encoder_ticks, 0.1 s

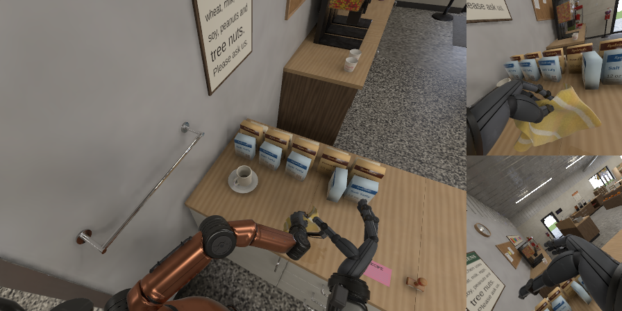R joints -10 -27 -5 125 -29 -11 94, 418 -207 700, 69 72 5, 71 -69 10, 81, tips 13 -10 103, 18 89 104, 3 90 105, -11 90 102. L joints -25 77 16 71 71 -57 -22, 623 -162 179, 46 -35 -82, -71 -70 -10, 0, tips 14 -37 102, 25 -49 105, 1 -49 104, -8 -37 46. Torso joints 276. Camera 153 -143 1147, 52 35 -78, 49 -87 -6
1938,1736,1994,3468,1720,1921,3115,81,13,-10,103,18,89,104,3,90,105,-11,90,102,1764,2921,2234,2851,2855,1399,1803,0,14,-37,102,25,-49,105,1,-49,104,-8,-37,46,276

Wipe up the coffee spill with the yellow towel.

1940,1736,1997,3469,1721,1920,3114,81,13,-10,103,18,89,104,3,90,105,-11,90,102,1717,3013,2243,2744,2902,1335,1816,0,18,-66,84,17,-33,97,4,-33,96,-8,-36,47,276
